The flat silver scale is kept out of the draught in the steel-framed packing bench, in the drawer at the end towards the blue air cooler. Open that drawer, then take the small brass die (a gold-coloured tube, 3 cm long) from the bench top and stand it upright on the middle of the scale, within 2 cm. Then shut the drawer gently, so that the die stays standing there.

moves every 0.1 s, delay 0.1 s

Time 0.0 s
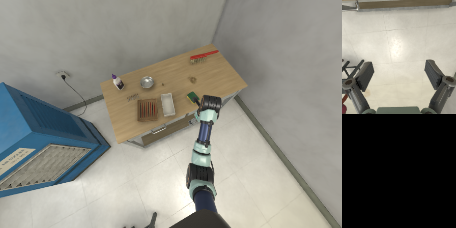C569 R539667305500600500590500543096e527633233

hold
B500499502
B499497507
B498493514
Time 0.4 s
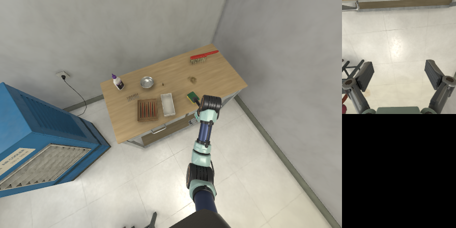C569 R539667305500600500590500543096e527633233

B497490522
B497486529
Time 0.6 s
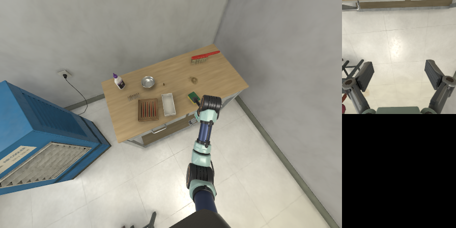C569 R539667305500600500590500543096e527633233

B497483537
B496480543
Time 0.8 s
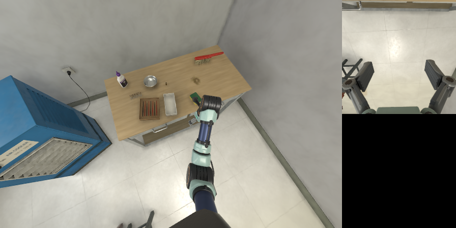C569 R539667305500600500590500543096e527633233

B495477549
B494474555
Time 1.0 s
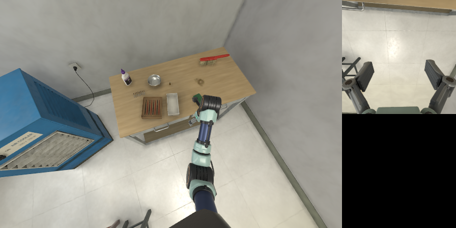C569 R539667305500600500590500543096e527633233

B494471561
B494468566
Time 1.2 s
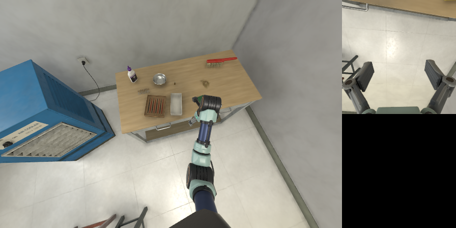C569 R539667305500600500590500543096e527633233

B494467570
B494465574
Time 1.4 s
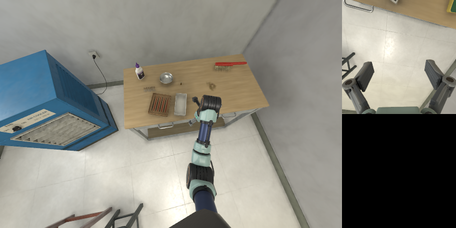C569 R539667305500600500590500543096e527633233

B494463579
B493461581
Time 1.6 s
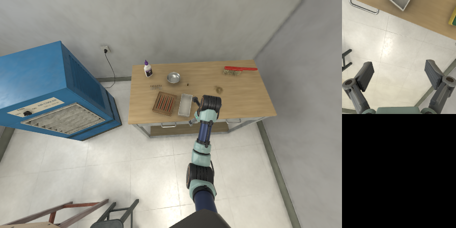C569 R539667305500600500590500543096e527633233

B493460584
B493461583
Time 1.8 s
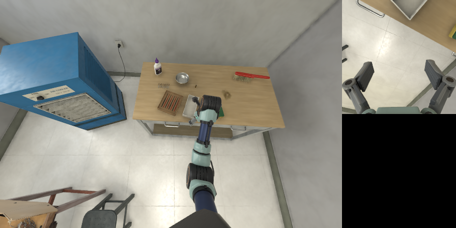C569 R539667305500600500590500543096e527633233

B493460585
B493459587
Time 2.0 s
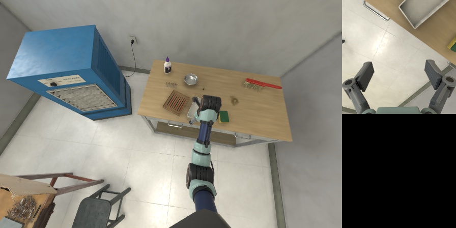C569 R539667305500600500590500543096e527633233

B493459586
B493460585
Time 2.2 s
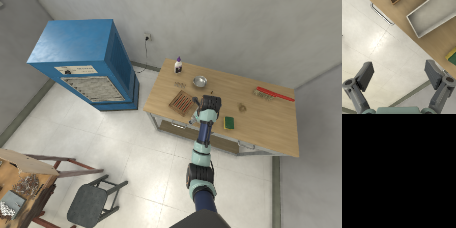C569 R539667305500600500590500543096e526632233

B493460583
B493462579
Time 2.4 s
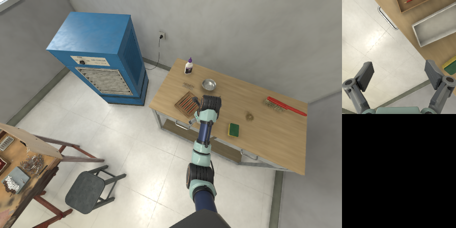C569 R539667305500600500590500543096e527632233

B494463578
B494465575
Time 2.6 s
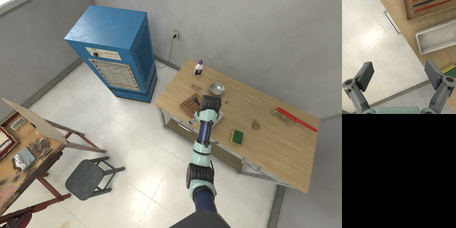C569 R539667305500600500590500543096e527632233

B494467571
B494469566
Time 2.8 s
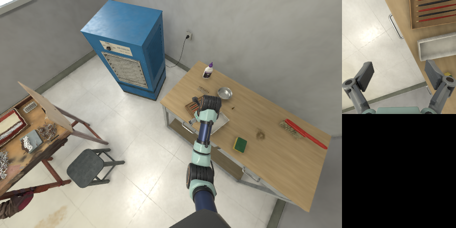C569 R539667305500600500590500543096e527633233

B494471561
B495474555
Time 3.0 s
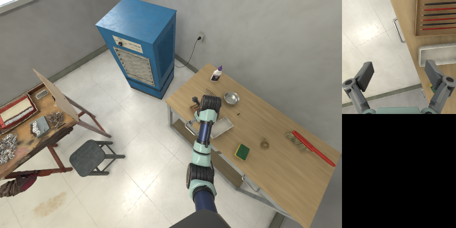C569 R539667305500600500590500543096e527632233

B495477550
B496480543
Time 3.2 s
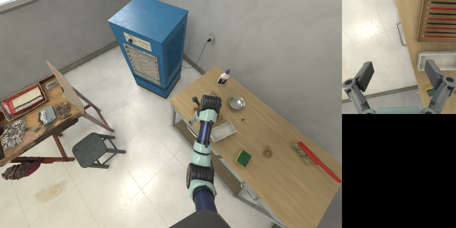C569 R539667305500600500590500543096e527632233

B496482537
B497486530
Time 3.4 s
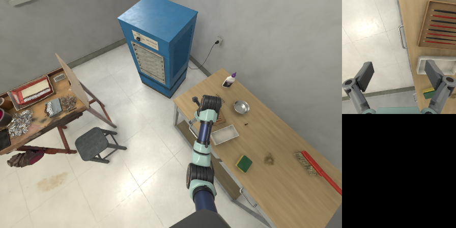C569 R539667305500600500590500543096e527632233

B497489523
B498493516
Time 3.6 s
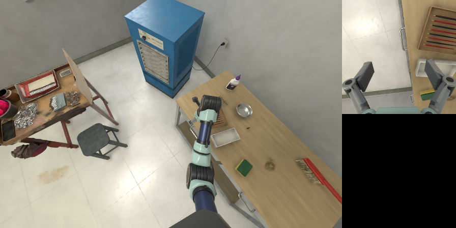C569 R539667305500600500590500543096e527633233

B499496508
hold
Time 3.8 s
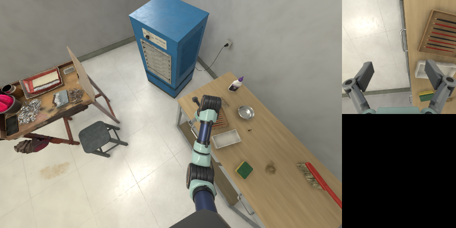C569 R539667305500600500590500543096e527633233

hold
hold
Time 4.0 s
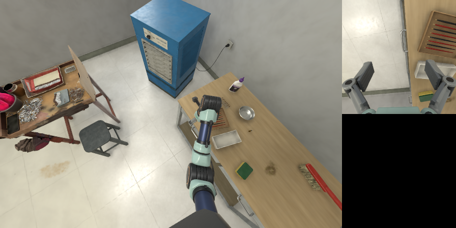C569 R539667305500600500590500543096e527633233

hold
hold
R500504500e500504500
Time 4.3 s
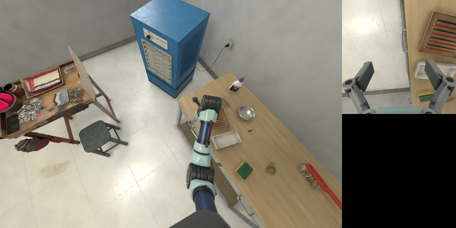C569 R539667305500600500590500543096e527633233

R500510500e500510500
R500517500e500517500
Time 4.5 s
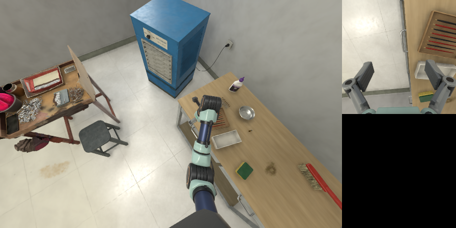C569 R539667305500600500590500543096e527632233

R500523500e500521499
R500526500e500522499
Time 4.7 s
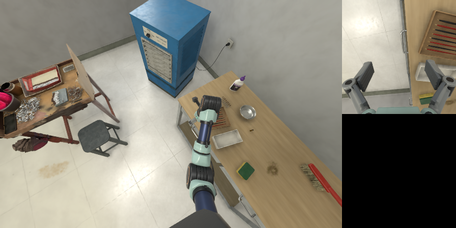C569 R539667305500600500590500543096e527631233

R500525500e500522499
R500522500e500522499
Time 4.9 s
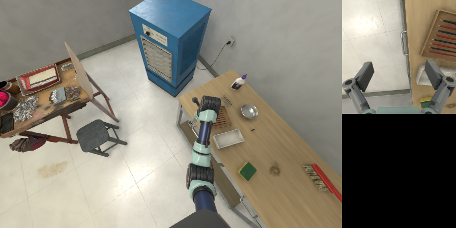C569 R539668305500600500590500543096e527631233

R500520500e500521500
R500520500e500521500
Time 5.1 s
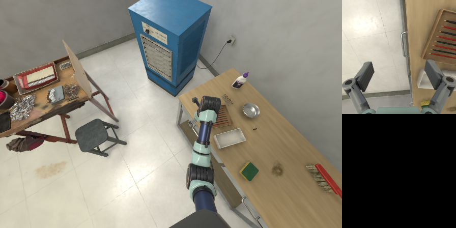C569 R539668305500600500590500543096e527632233

R500521500e500521500
R500521500e500521500
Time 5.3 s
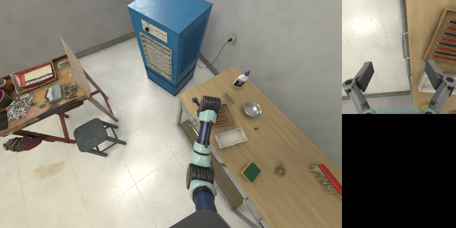C569 R539668305500600500590500543096e527632233

R500520500e500521500
R500520500e500521500
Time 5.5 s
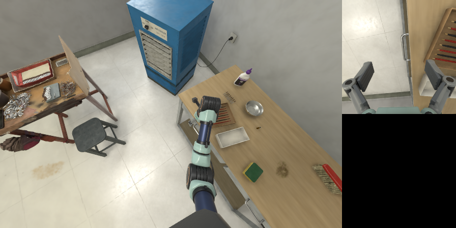C569 R539669305500600500590500543096e527632233

R500519500e500521500
R500515500e500520502
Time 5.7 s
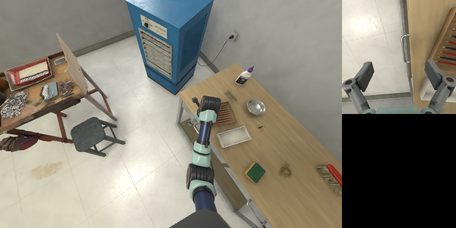C569 R539668305500600500590500543096e527632233

R500508500e500513502
hold
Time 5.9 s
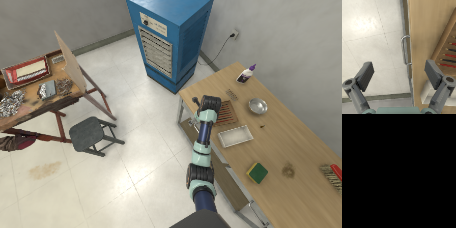C569 R539667305500600500590500543096e527632233

hold
hold
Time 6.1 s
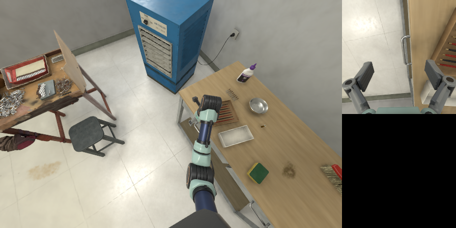C569 R539666305500600500590500543096e527633233

hold
R501507496503499497460
R501513491506498493460
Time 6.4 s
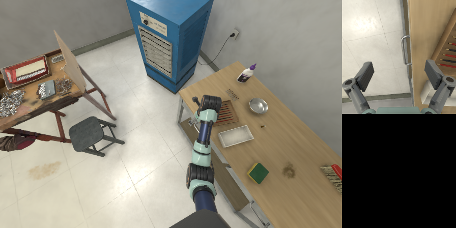C569 R539667305500600500590500543096e527632233

R501521484510497490460
R502525483512496487500
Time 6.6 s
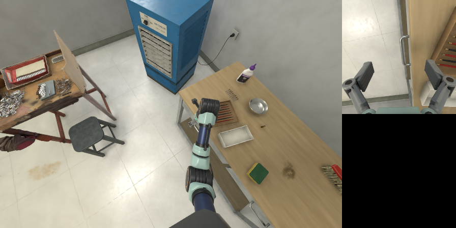C569 R539669303505600504589494545096e525635229

R502526481513495486500
R502525482514495486460
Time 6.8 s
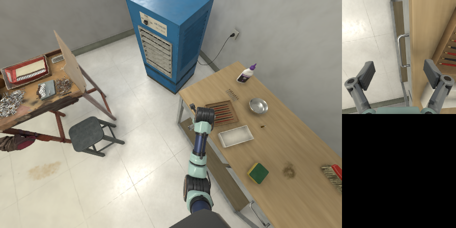C569 R540674299513598513587482546088e523639219

R503525483514495486460
R504526484514495486463
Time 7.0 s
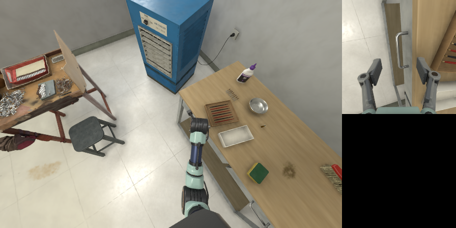C569 R540680296522595523583469547061e521641208

R505527489511496488500
R507528495508498491500
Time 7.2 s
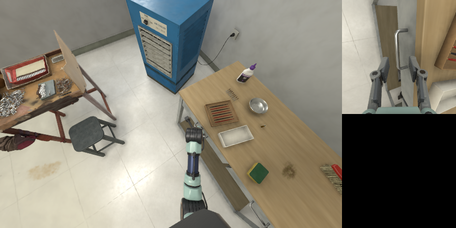C569 R541685292530589533577457546032e520643197

R509529504505499496500
R511529509
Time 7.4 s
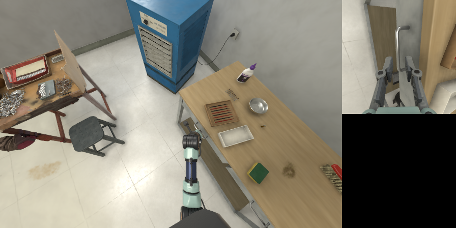C569 R542691291536585539573449545025e520643192

R511524511501500500500
R508518509
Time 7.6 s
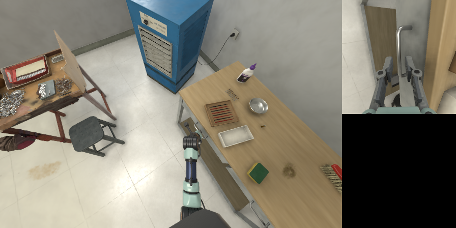C569 R545697293536584541573447544025e520643193

R506515507
R505512506
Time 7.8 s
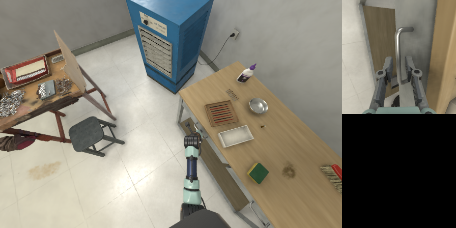C569 R547701295536584541572447544025e520643195

R503506503
hold
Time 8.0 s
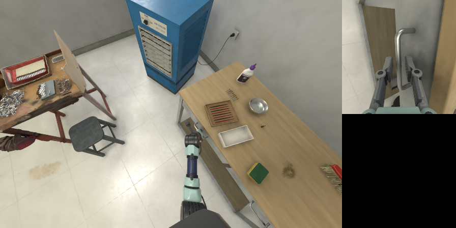C569 R548704296536584541573447544025e520643197

hold
R500501500500500500476
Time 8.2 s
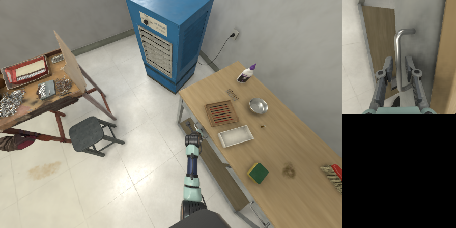C569 R548704296536584541573447544025e520643197

hold
hold
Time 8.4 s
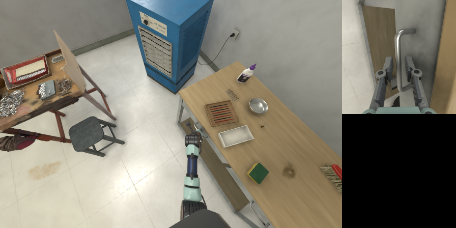C569 R548705296536584541573447544021e520643197

hold
hold
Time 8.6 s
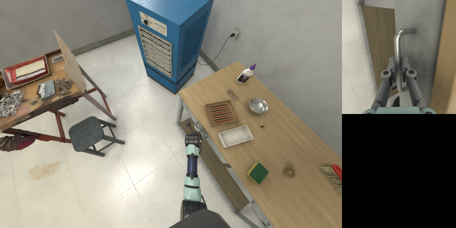C569 R548705296536584541573447544009e520643197

hold
hold
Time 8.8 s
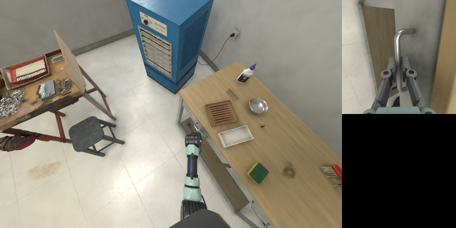C569 R548705296536584541573447543009e520643197

hold
R496500498
R491500495
R481500489
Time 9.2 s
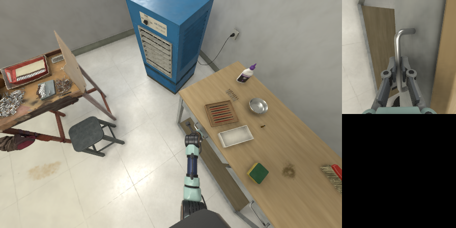C569 R548705296537584541573447543009e520643197

R470500482
R458500475
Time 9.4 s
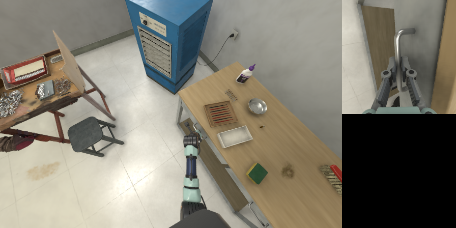C569 R546705295537583541572446543009e519643195

R452500472
R450500471
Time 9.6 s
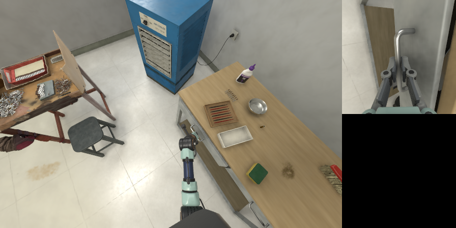C569 R539705291538583541572446543009e519643191

R450500471
R449500470
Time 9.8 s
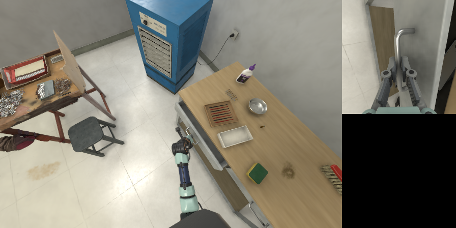C569 R530705286538583541572445543009e520643187

R448500470
R448501470
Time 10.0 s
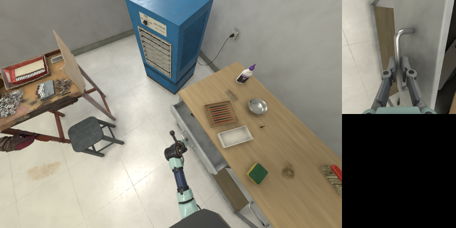C569 R521705280538583541572445542009e522643184

R448501470
R449501470
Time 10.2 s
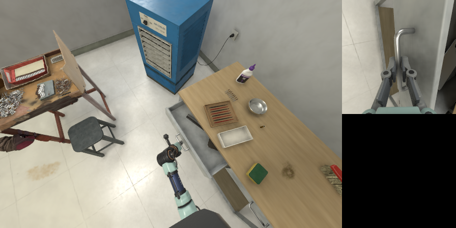C569 R512705274539583541572445542009e524642183

R448501470
R448501470
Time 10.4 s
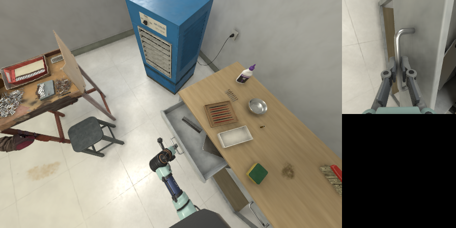C569 R503705269539582541572445542009e525642184

R451501472
R456501475
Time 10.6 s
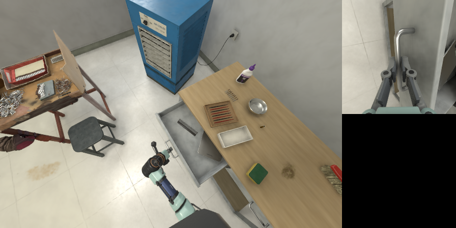C569 R494705263539582542572445542009e525643186

R463501479
R473501485
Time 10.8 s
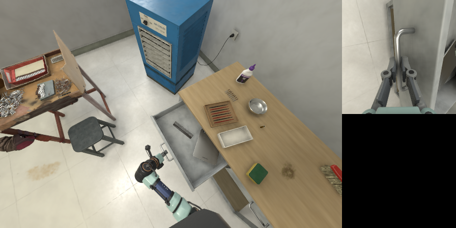C569 R486705258538582542572445542009e523643189

R480501489
R486501493
